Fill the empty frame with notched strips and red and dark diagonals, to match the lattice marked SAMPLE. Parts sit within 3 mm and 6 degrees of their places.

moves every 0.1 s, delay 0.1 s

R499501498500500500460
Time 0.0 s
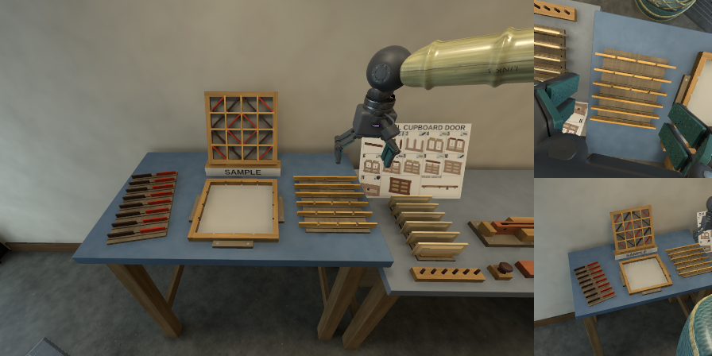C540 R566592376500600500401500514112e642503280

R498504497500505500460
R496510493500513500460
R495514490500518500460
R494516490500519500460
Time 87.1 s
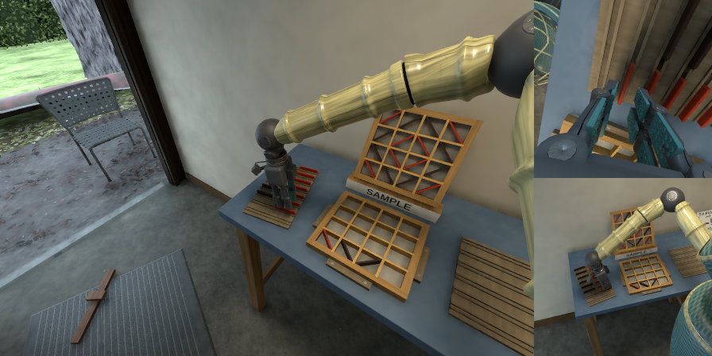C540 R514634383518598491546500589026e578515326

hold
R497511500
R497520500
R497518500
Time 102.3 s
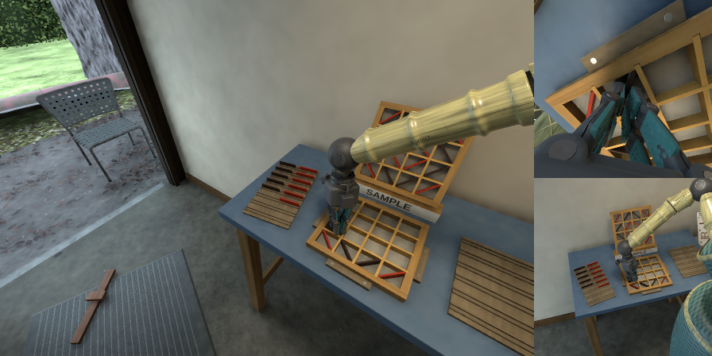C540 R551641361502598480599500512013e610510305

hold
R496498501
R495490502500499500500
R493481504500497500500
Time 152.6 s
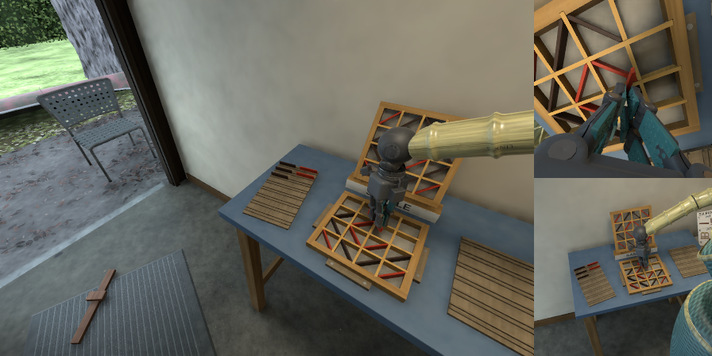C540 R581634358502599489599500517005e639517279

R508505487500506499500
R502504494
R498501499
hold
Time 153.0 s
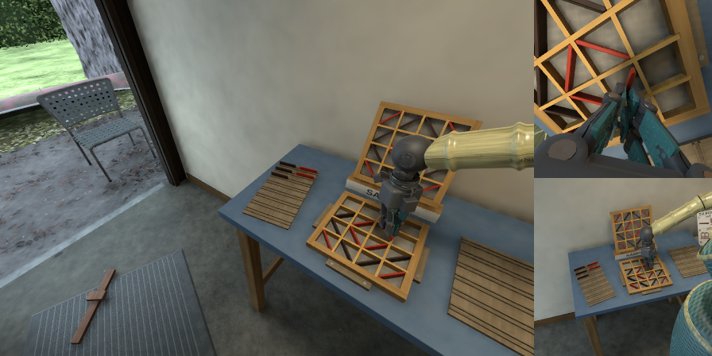C540 R584635354502599488599500512005e642518275

hold
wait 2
R495499502
hold
hold
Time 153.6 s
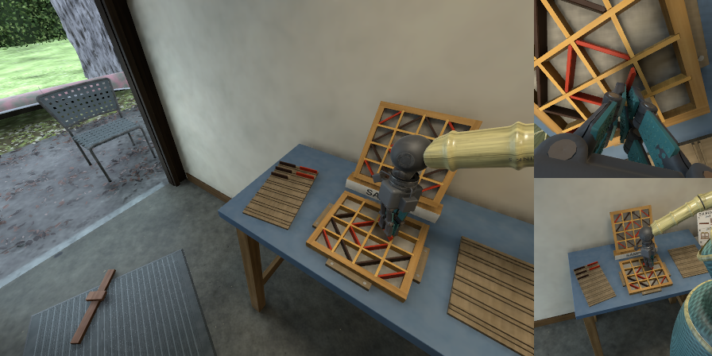C540 R584635354502599488599500512005e642518276

hold
R496502502
R496504502
R496505501
R496506499499500500500
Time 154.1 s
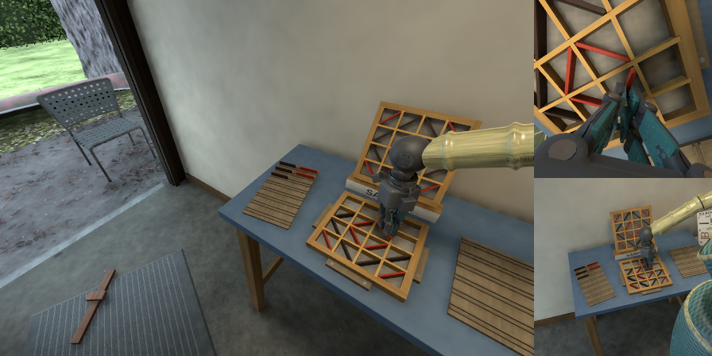C540 R584636355502599488599500512005e641518277

R496507499496500500500
R496508502494500500500
R496509503494500499500
R496508502496500499500
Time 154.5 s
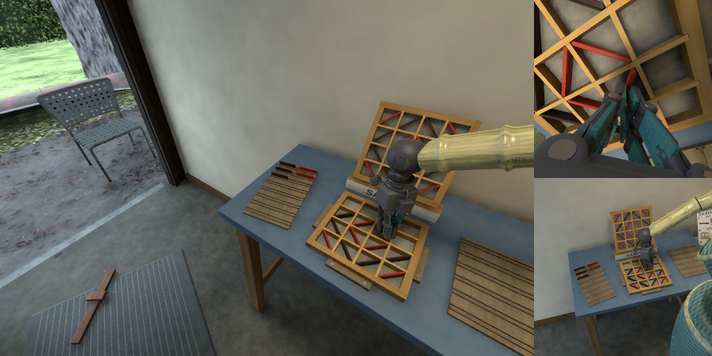C540 R583640355502598482599500512005e639520281

R496505501
hold
R497500500
hold
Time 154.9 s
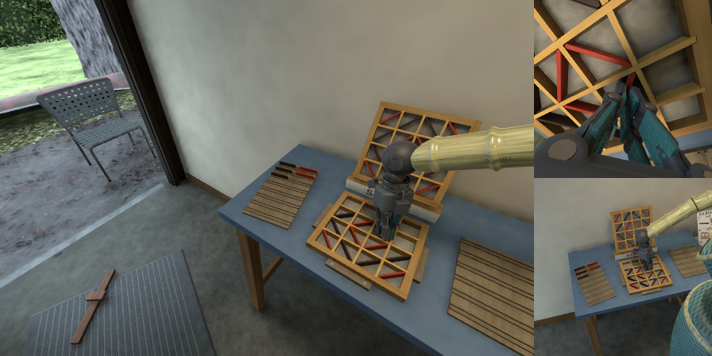C540 R583641355503598480599500512005e638520283

R497500501499500500510
R497500501499500500506
hold
hold
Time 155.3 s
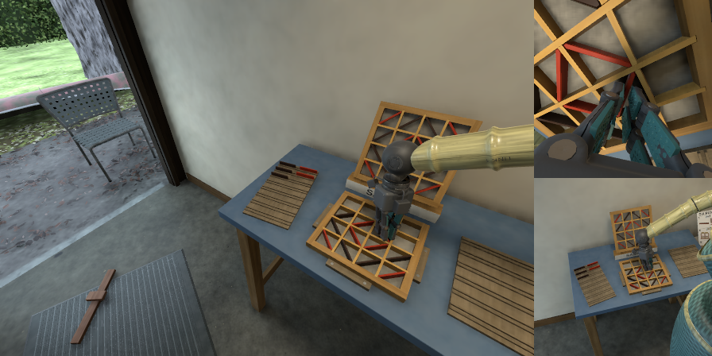C540 R584641355503598479599500512014e638520283

R496498500
R495490501
R492481505500499500500
R482480516500494500500
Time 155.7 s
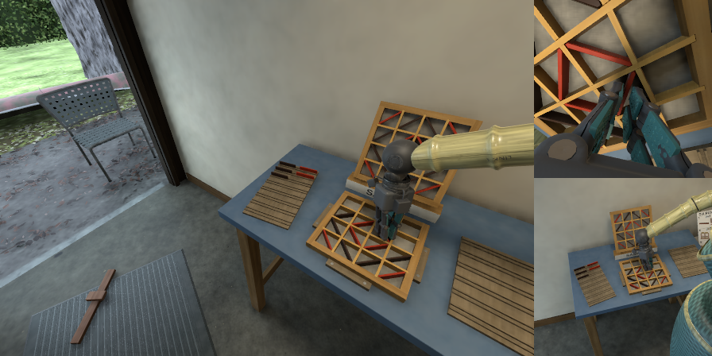C540 R583640355502598479599500512012e638519282

R470485527500489500514
R462492535500487500500
R459497538500486500500
R459499537500486500500
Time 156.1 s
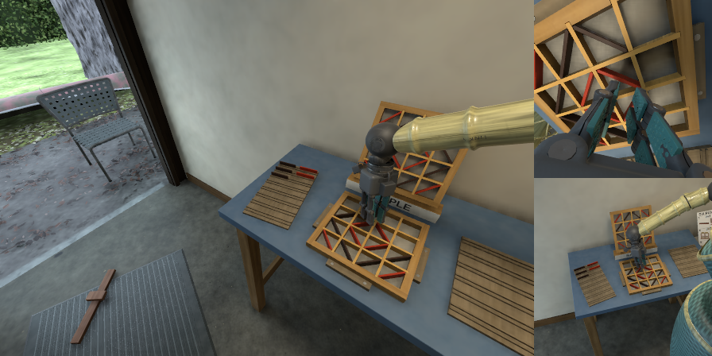C540 R571633368506598480596500528026e625516297

R459500538501486500500
R459500539501485500500
R459501538501485500500
R459501538501485501500
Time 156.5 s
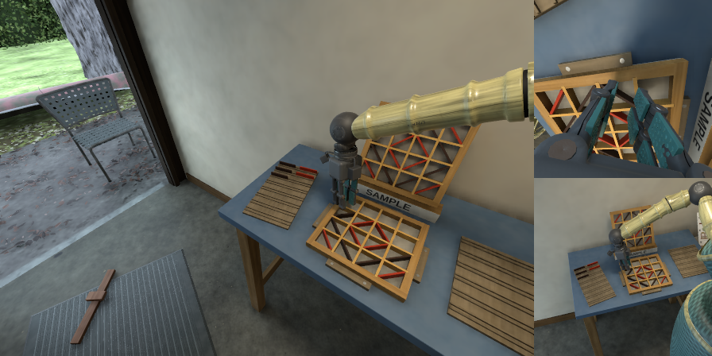C540 R557633382510598481589500546026e612518309

R459501538501486501500
R460500538501486500500
R460500538500485500500
R460501538500485500500
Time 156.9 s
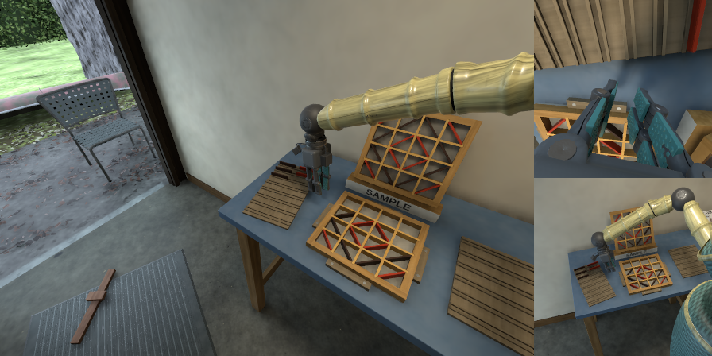C540 R538633401514598484575500567026e590525326

R460501538501485500500
R462501536501486500500
R464501534501487500500
R469502530502488500500
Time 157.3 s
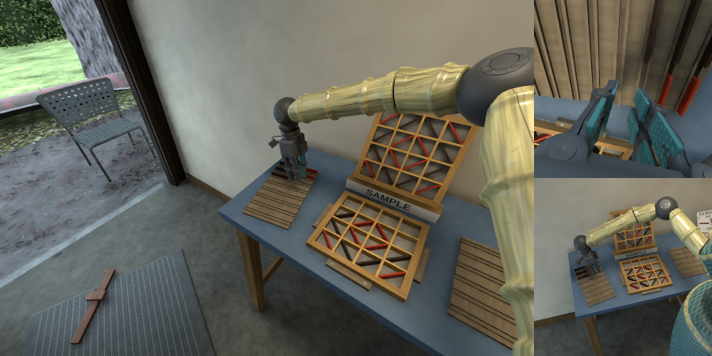C540 R521632417517598487558501581026e572533336

R474502525501490500500
R481502519501493500500
R487504513501495500500
R493503506
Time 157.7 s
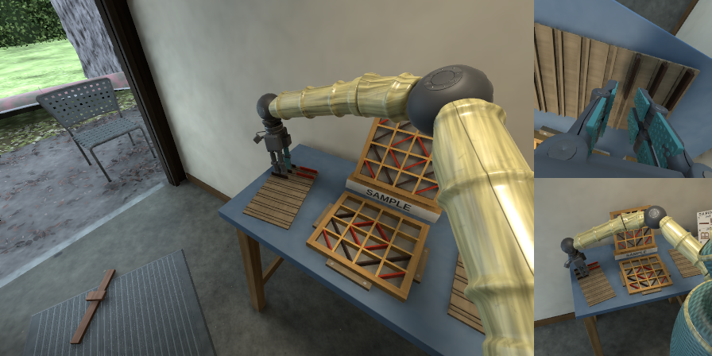C540 R512633428519598490547500588026e561538340

hold
hold
hold
hold
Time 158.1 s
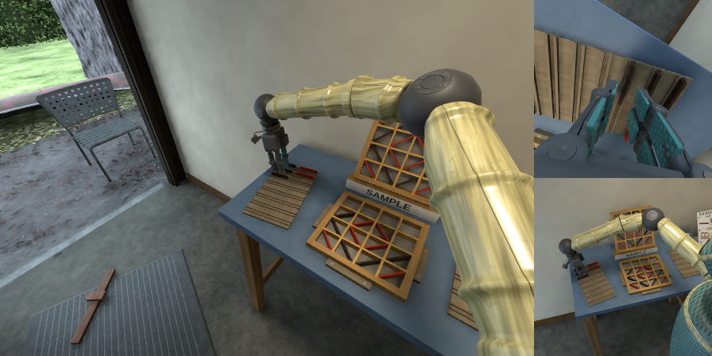C540 R511634429519598490546500589026e561538340

R498500500
R499500499
R500500499
hold
hold
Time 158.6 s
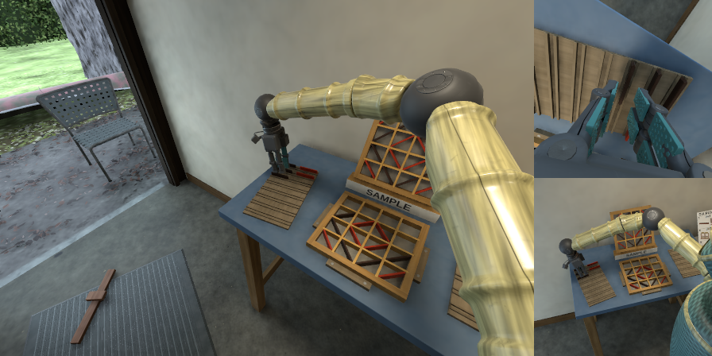C540 R511634428519598490546500589026e561538340

hold
R497511500
R497520500
R498518500
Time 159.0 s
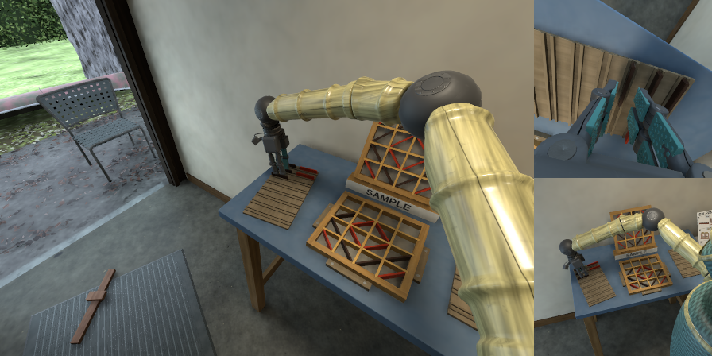C540 R511638429519598490546500589026e561541341

R498510500
hold
hold
R498500500500500500474
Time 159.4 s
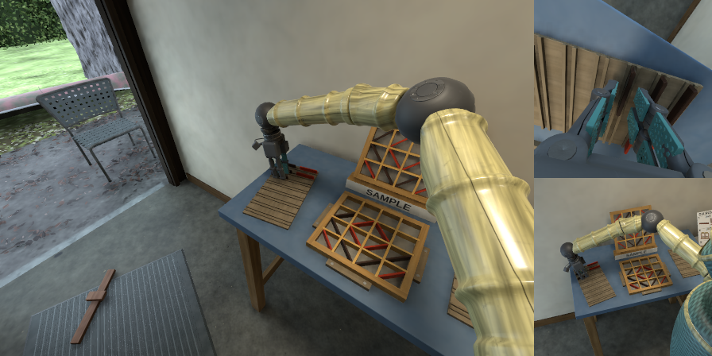C540 R511641429519598491546500589026e561542341

hold
hold
hold
R498499499
R498490499
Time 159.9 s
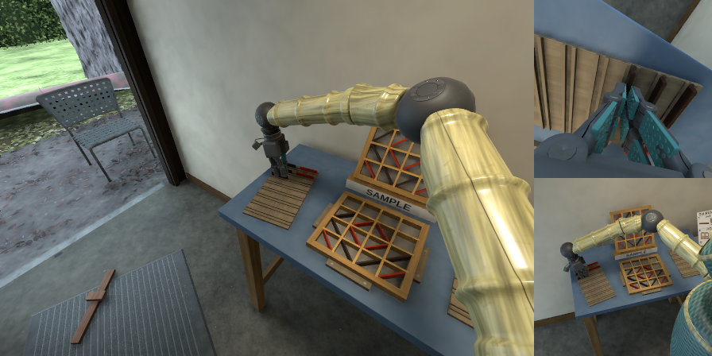C540 R511641429519598491546500589005e561542341

R501480496500501500500
R513480485500505501500
R527486472500509501500
R535494464500512501500
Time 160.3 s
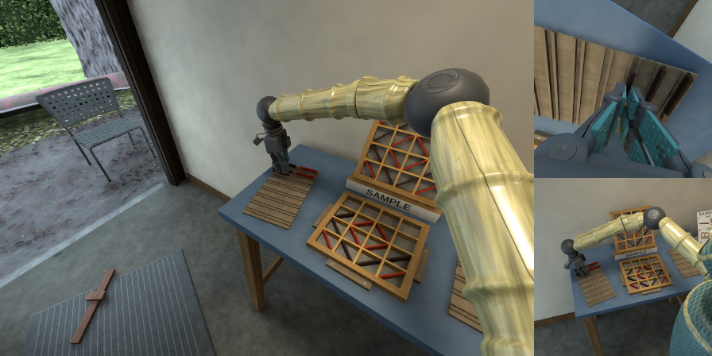C540 R516634424518598490550499586005e571534337

R537498462500513501500
R536499461500513501500e568500475
R536499461499513501500e566501472
R538499460499514501500
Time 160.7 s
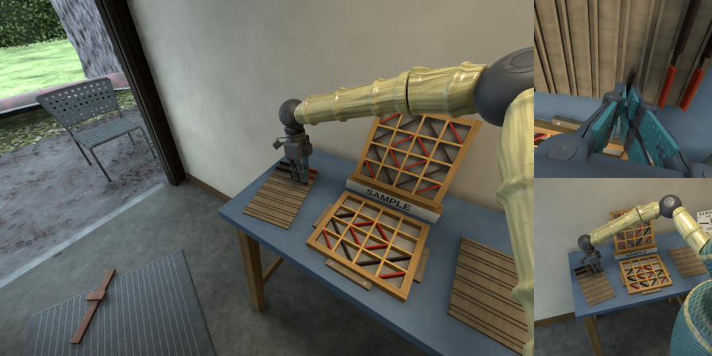C540 R531633409514598489564499577005e586527329

R538500461500514501500
R537500461500513501500
R537500461500513500500
R536500461500513500500
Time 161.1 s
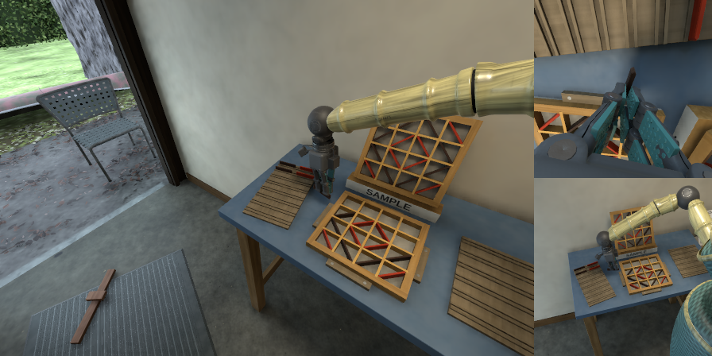C540 R548633392510599488578500563005e605520315

R537500461500513501500
R537500461500514501500
R537500461500514500500
R537500461500513500500
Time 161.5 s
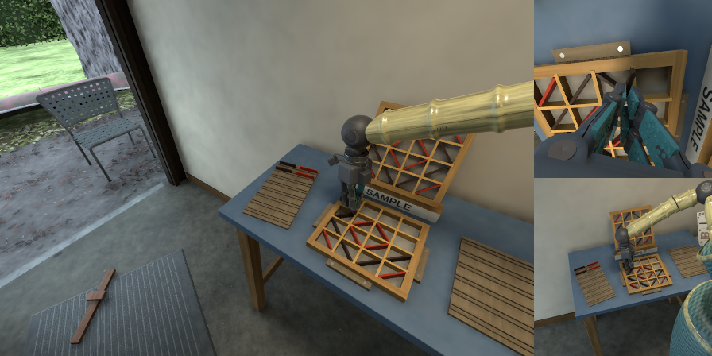C540 R565633375506599487589500545005e624517299

R537499461500513500500
R536500462500513500500
R534501464500512500500
R529502469500511499500
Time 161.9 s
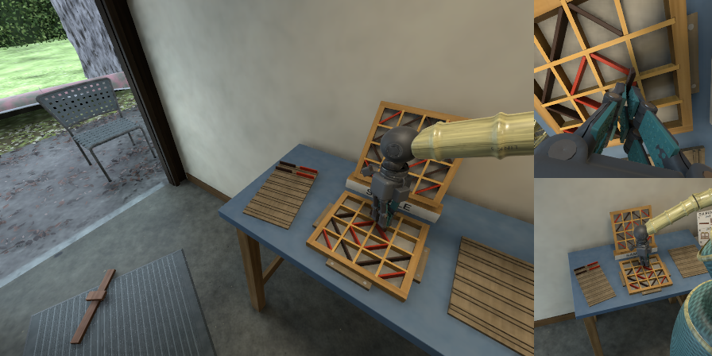C540 R584633356502599488597501525005e644519273

R523502474500509499500
R516504481500506499500
R510506489500504500500
R503504495
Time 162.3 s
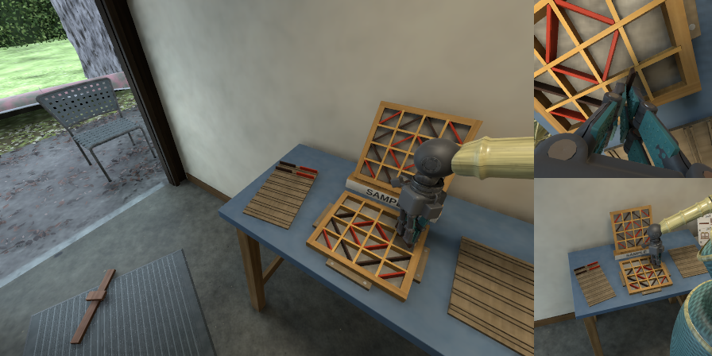C540 R595634346501599489599500513005e651523261

R498501499499501500500
hold
hold
hold
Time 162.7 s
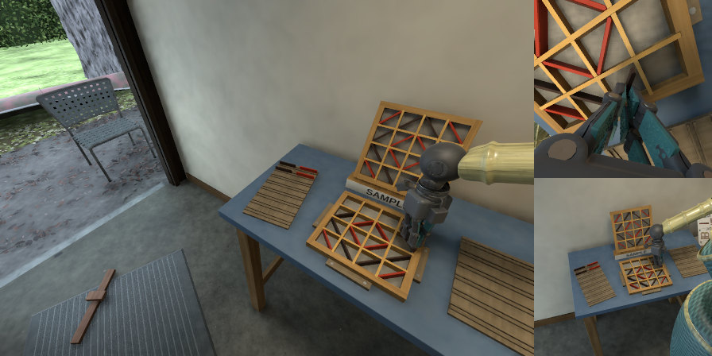C540 R596635344501599488599500512005e652523261

hold
R496500502
R495499502
R495499501
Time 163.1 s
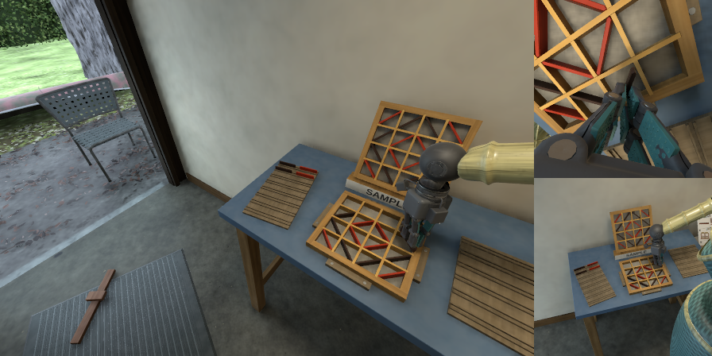C540 R596635345501599488599501512005e652523261

hold
hold
hold
R496502502
R496505503
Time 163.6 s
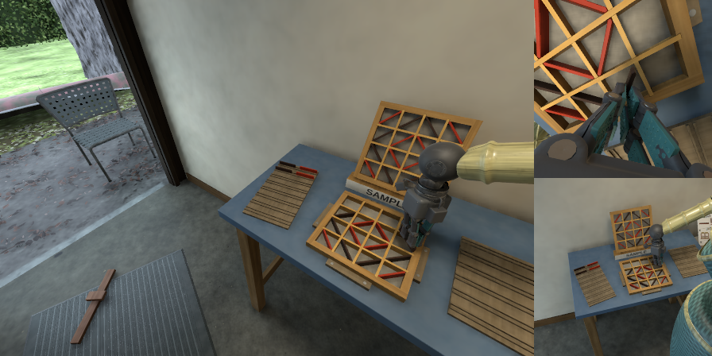C540 R595635345501599488599501512005e651523261

R497506501
R497505499
R497506500497500499500
R496507502494500499500
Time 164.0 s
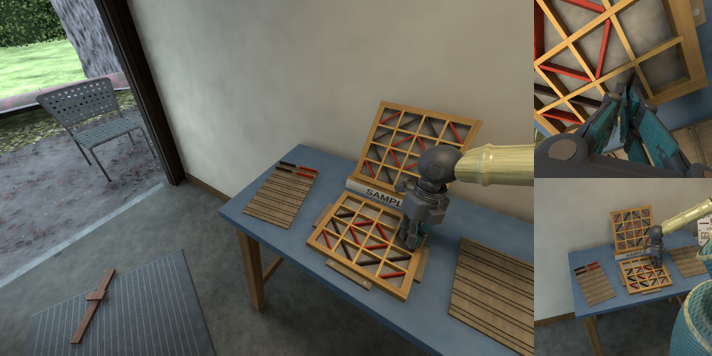C540 R595637345501599488599501512005e651523264

R496510503494499499500
R496509502496500499500
R496505501
hold
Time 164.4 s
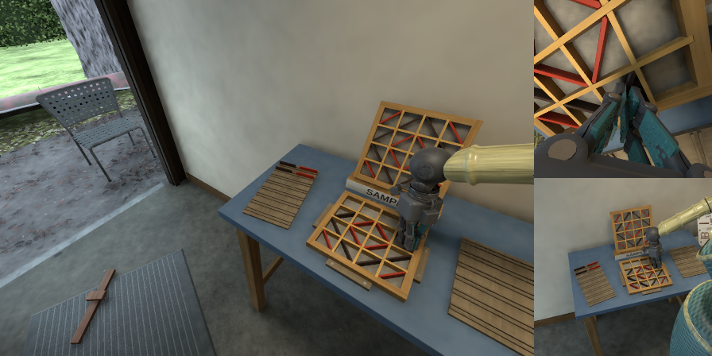C540 R595641346503598480599500512005e648523269

hold
R497501500500500500510
R497501500500500500506
hold
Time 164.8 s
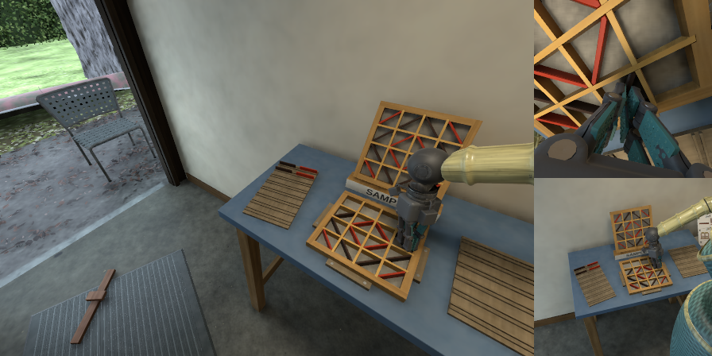C540 R595641346503598480599500512010e648523269

hold
R496495501
R496485502500499500500
R489480510500496500500
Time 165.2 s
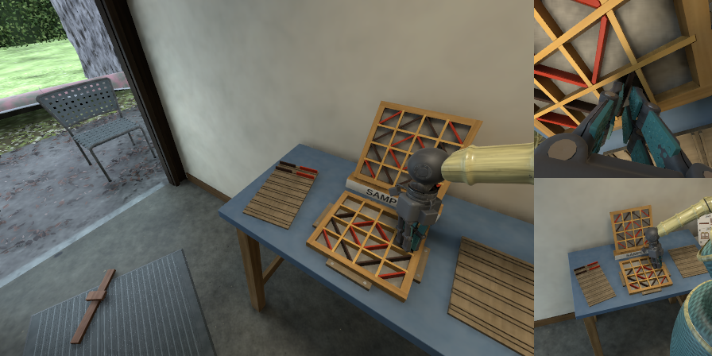C540 R595640346503598480599500512012e648522268

R479482524500492500500
R471488536499489500514
R466494541499486500500
R465498542500485500500
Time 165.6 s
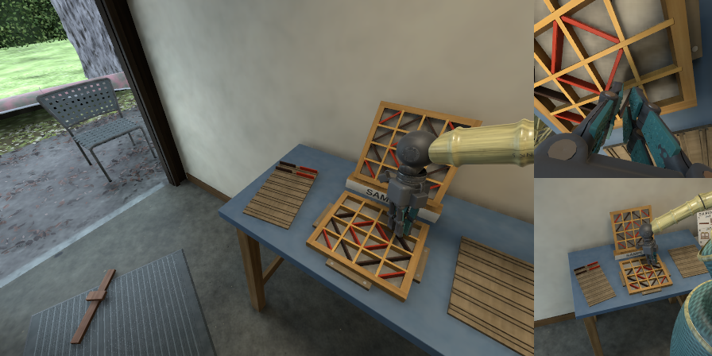C540 R587633357506598479597500525018e637517282

R466500542501485500500
R466500543501486501500
R465500543501486501500
R465501543501485500500
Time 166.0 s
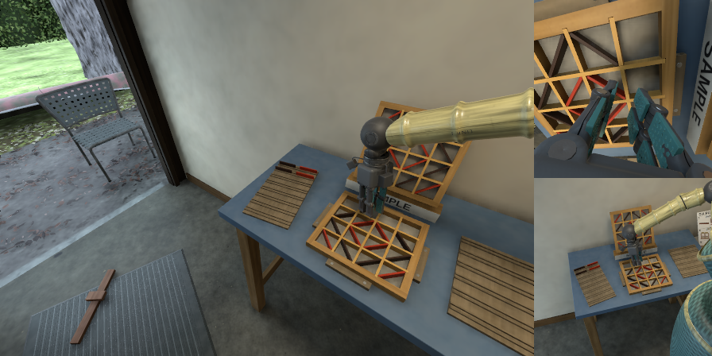C540 R575632373509598481590500544026e626517296

R466501543501485500500
R466500543501485500500
R466500542501485500500
R466501542501485500500
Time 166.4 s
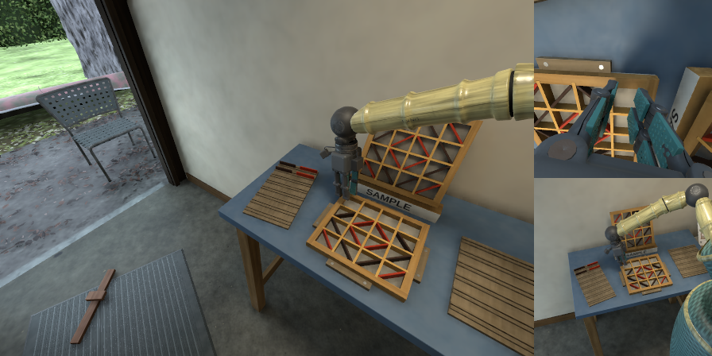C540 R559632394514598484576500565026e606522316

R466501543501485501500
R468500542501486500500
R469500540501487500500
R471501536501487500500
